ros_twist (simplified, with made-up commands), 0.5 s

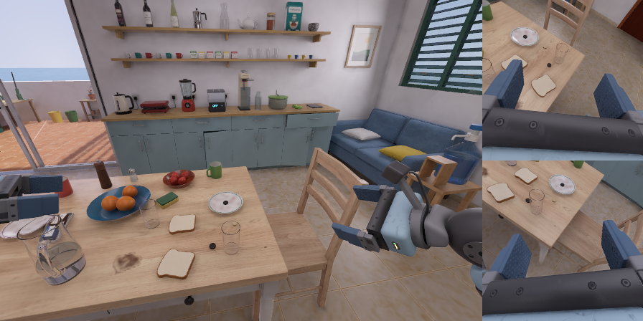R 526 -52 385, 48 78 -40, 86 -32 40, 94. L 301 525 417, 83 -48 -29, -48 -87 8, 94. Camera 152 36 658, 82 35 -45, 39 -92 0

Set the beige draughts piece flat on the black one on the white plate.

right_twist: {linear: {x: 0.000, y: 0.000, z: 0.004}, angular: {x: 0.00, y: 0.00, z: 0.00}}
right_gripper: {position: 0.094}
left_twist: {linear: {x: 0.000, y: 0.000, z: 0.005}, angular: {x: 0.00, y: 0.00, z: 0.00}}
left_gripper: {position: 0.094}
